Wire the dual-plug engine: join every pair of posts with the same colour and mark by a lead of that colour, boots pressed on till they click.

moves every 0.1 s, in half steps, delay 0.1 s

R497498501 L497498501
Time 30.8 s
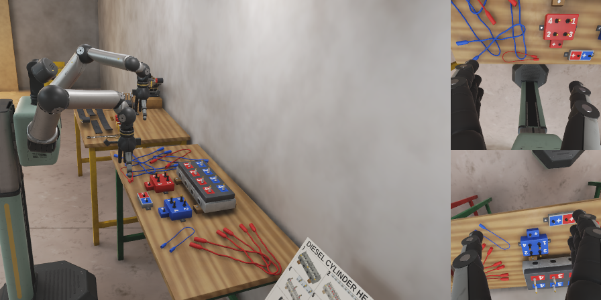C523 R408689630501600500465500594126t500425645i523574647m500574647r477574647e354604576 L400665748500600500535500406126t500576645i523426647m500426647r477426647e323594760

R497494501 L496494503
R497482501e503482504 L496482503e503486499
R496466503e504466502 L496468500e504468502
R495452502e503456504 L496454500e504458497
R495444502e499452506 L495446502e503456490
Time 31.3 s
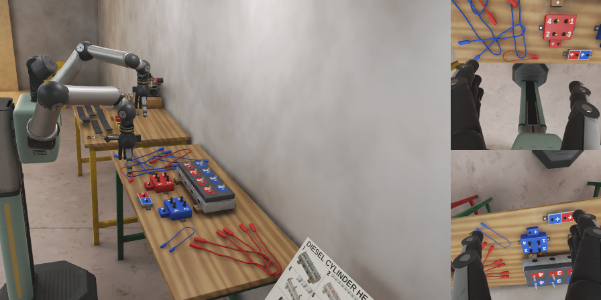C523 R408684630501600500465500594126t500425645i523574647m500574647r477574647e354600576 L400660748500600500535500406126t500576645i523426647m500426647r477426647e323590759

R497448501e502454505 L496448503e503458490
R497456501e504458505 L497456501e505460498
R497458501e505458503 L497458501e505460498
R497456501e503458504 L497458501e504460497
R497458501e503458504 L496460503e503462499
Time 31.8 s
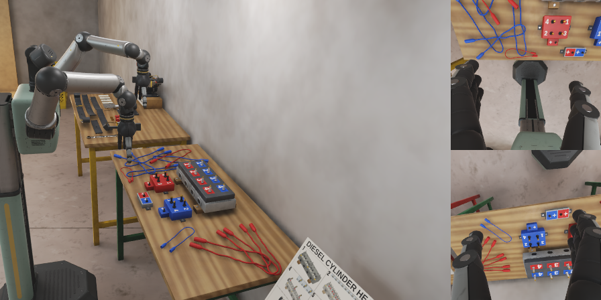C523 R408671630501600500465500594126t500425645i523574647m500574647r477574647e353588577 L400647748500600500535500406126t500576645i523426647m500426647r477426647e323578758

R497464501e505462503 L495464502e505464503
R496476503e509470500 L495476502e507472508
L497492501e506488506
hold
R497498501
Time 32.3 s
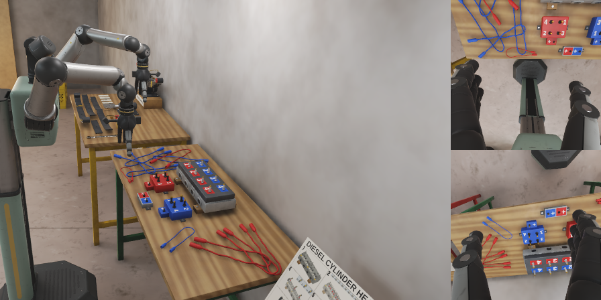C523 R408665630501600500465500594126t500425645i523574647m500574647r477574647e354579576 L400641748500600500535500406126t500576645i523426647m500426647r477426647e323570760

hold
hold
B501499500
B505495501
B512488502
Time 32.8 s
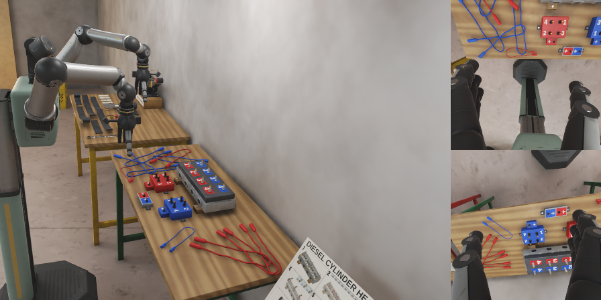C523 R408664629501600500465500594126t500425645i523574647m500574647r477574647e354580576 L400641748500600500535500406126t500576645i523426647m500426647r477426647e323570759

B520481503
B526474504
B532468504
B537463505
B542460506
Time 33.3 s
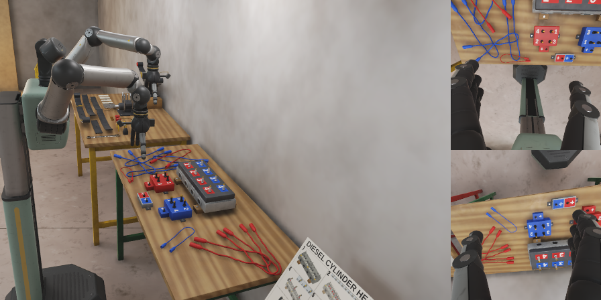C523 R426665624501600500464501593126t500425645i523574647m500574647r477574647e371579571 L417641743499600500536500407126t500576645i523426647m500426647r477426647e337570753

B545456507
B546455507
B548453507
B548453506
B547454506
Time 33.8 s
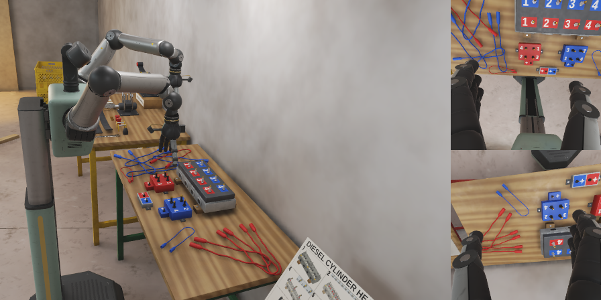C523 R460665613501600500462500592126t500425645i523574647m500574647r477574647e404580559 L448641732500600500539500408126t500576645i523426647m500426647r477426647e367570741

B545456506
B542458506
B537463506
B532469505
B527474504
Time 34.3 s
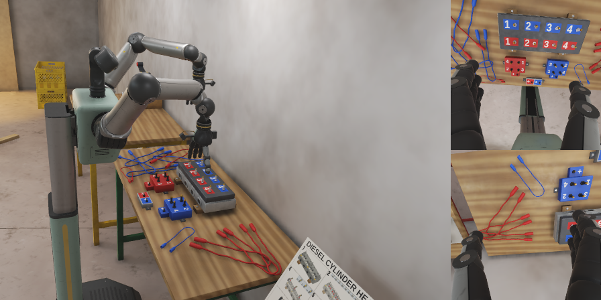C523 R491665604500600500460500591126t500425645i523574647m500574647r477574647e437580548 L476641722499600500541500409126t500576645i523426647m500426647r477426647e395570730

B520480503
B514487502
B507493501
hold
hold
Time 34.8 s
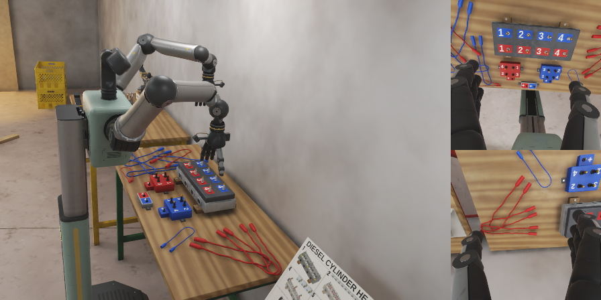C523 R502665601501600500459500591126t500425645i523574647m500574647r477574647e451579544 L486641719499600500542500409126t500576645i523426647m500426647r477426647e407569725

hold
hold
hold
hold
hold
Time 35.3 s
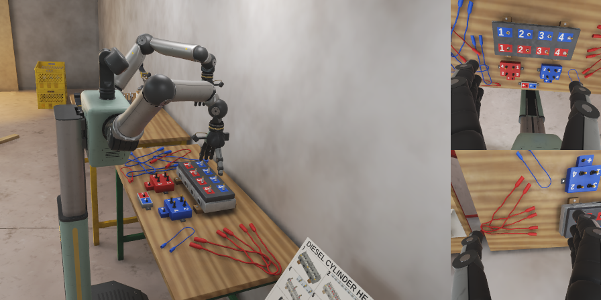C523 R502665601501600500459500591126t500425645i523574647m500574647r477574647e452580544 L486641719499600500542500409126t500576645i523426647m500426647r477426647e408570725

hold
hold
hold
Ri500503499r500503499 L497500501
Ri500512495r500512495
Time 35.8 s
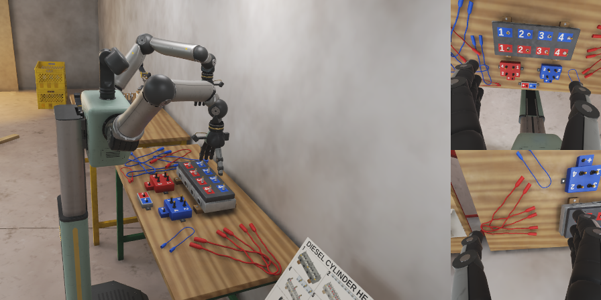C523 R501664601501600500459500591126t500425645i523574647m500574647r477574647e452580544 L485641719500600500542500409126t500576645i523426647m500426647r477426647e408570725

Ri500518491r500518491
Ri500518490r500518490
Ri500518487r500518487
Ri500513489r500513489
hold
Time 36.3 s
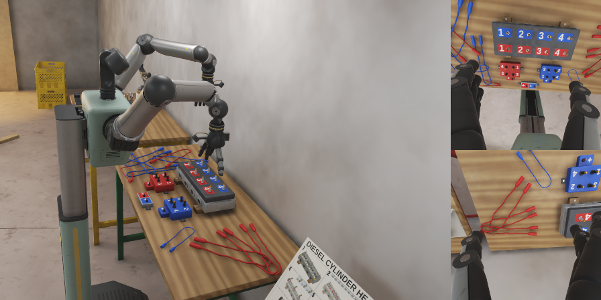C523 R502665601501600500459500591126t500424645i523596635m500574647r477596635e452580544 L486641719500600500542500409126t500576645i523426647m500426647r477426647e408570725

Ri500505496r500505496
Ri500502499r500502499
Ri500501500r500501500 Li500497499r500497499
Li500489495r500489495
Li500480489r500482491
